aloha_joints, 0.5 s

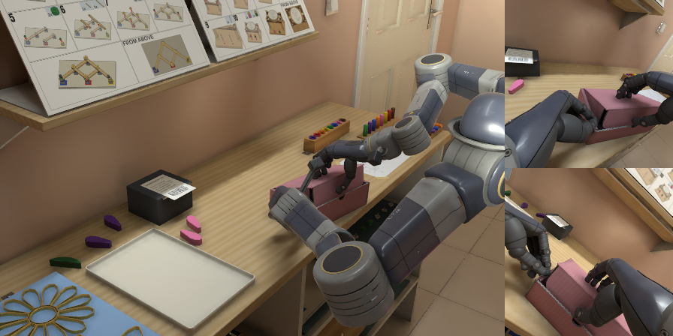R joints 17 84 -105 115 21 -88 102, 464 2 100, 34 3 -94, 94 8 34, 49, tips 16 13 125, 22 77 126, 4 77 125, -13 70 122, -28 72 110. L joints 71 69 -108 102 108 -24 16, 463 103 71, -12 -79 -61, -99 16 -2, 0, tips 22 -49 121, 23 -55 127, 5 -40 120, -13 -50 121, -28 -53 110. Torso joints 536. Base. Camera -114 1087 727, 54 -72 -44, -80 -60 2
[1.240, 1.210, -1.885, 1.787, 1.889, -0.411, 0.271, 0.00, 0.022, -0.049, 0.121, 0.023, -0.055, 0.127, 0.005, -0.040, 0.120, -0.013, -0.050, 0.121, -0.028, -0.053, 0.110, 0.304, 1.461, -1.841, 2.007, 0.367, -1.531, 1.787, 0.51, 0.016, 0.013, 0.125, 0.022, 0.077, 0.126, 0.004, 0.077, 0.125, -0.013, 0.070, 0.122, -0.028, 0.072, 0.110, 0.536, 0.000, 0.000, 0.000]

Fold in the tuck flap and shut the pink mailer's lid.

[1.218, 1.216, -1.902, 1.773, 1.872, -0.401, 0.288, 0.00, 0.021, -0.079, 0.102, 0.018, -0.028, 0.114, 0.005, -0.040, 0.120, -0.013, -0.051, 0.122, -0.028, -0.053, 0.110, 0.301, 1.471, -1.858, 1.999, 0.383, -1.522, 1.801, 0.34, 0.015, 0.022, 0.124, 0.021, 0.071, 0.125, 0.004, 0.074, 0.125, -0.013, 0.070, 0.122, -0.028, 0.072, 0.110, 0.534, 0.000, 0.000, 0.000]
